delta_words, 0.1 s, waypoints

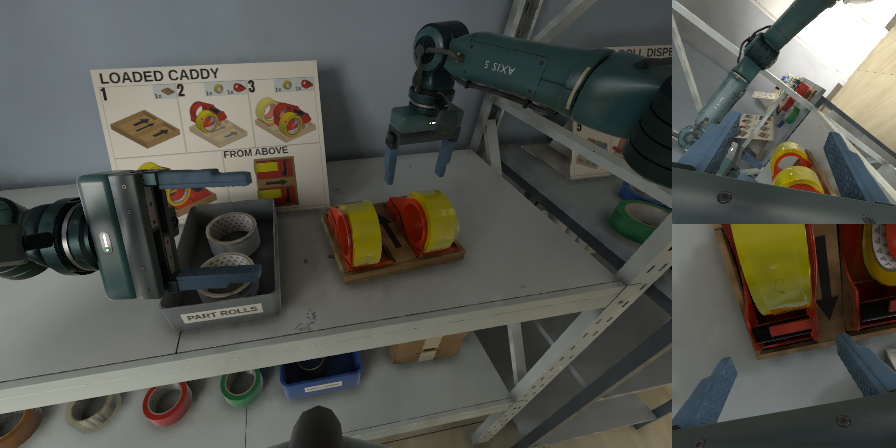R 149 297 501, -1 100 1, -96 0 -27, 94. L -87 186 215, 100 0 7, 3 91 -41, 80. Base. Head -3 40. Camera 411, 0 64 76, 100 0 0

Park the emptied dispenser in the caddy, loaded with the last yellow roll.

R right 10 up 60 near 50 tipaway 0 L left 1 tipaway 0 B500500500 E500500
